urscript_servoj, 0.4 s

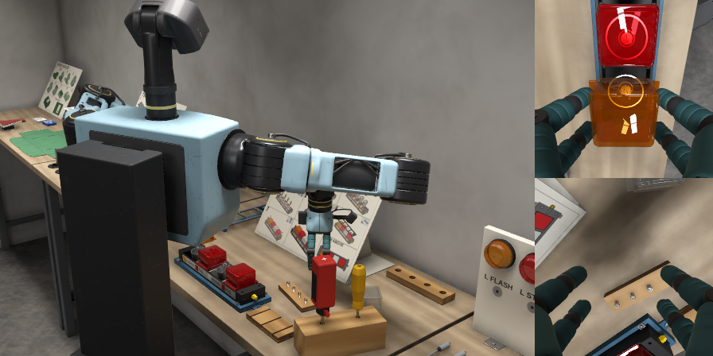R joints 76 59 -97 120 -106 77 40, 387 -202 966, 0 0 -100, -91 -41 0, 66, tips 19 -41 131, 19 41 131, -19 41 131, -19 -41 131. L joints 97 46 -119 124 -100 67 -126, 366 151 974, 0 0 -100, -91 41 0, 52, tips 18 34 131, 19 -34 131, -19 -34 131, -19 34 131. Torso joints 818. Base. Camera -893 -786 1666, 82 47 -33, 49 -87 -1
servoj([1.3244, 1.0239, -1.6972, 2.1005, -1.8575, 1.3484, 0.6992]) # right
rq_move(104) # right
set_thumb([0.019, -0.041, 0.131]) # right
set_index([0.019, 0.041, 0.131]) # right
set_middle([-0.019, 0.041, 0.131]) # right
set_ring([-0.019, -0.041, 0.131]) # right
servoj([1.6933, 0.8104, -2.0839, 2.1585, -1.7488, 1.1691, -2.1973]) # left
rq_move(135) # left
set_thumb([0.018, 0.034, 0.131]) # left
set_index([0.019, -0.034, 0.131]) # left
set_middle([-0.019, -0.034, 0.131]) # left
set_ring([-0.019, 0.034, 0.131]) # left
set_torso([0.818])
set_base([0.000, 0.000, 0.0000])

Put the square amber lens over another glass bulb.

set_ring([-0.019, -0.043, 0.131]) # right
servoj([1.6945, 0.8133, -2.0871, 2.1611, -1.7465, 1.1754, -2.2077]) # left
rq_move(170) # left
set_thumb([0.018, 0.021, 0.129]) # left
set_index([0.019, -0.013, 0.127]) # left
set_middle([-0.019, -0.013, 0.127]) # left
set_ring([-0.019, 0.014, 0.127]) # left
set_base([0.000, 0.000, 0.0001])
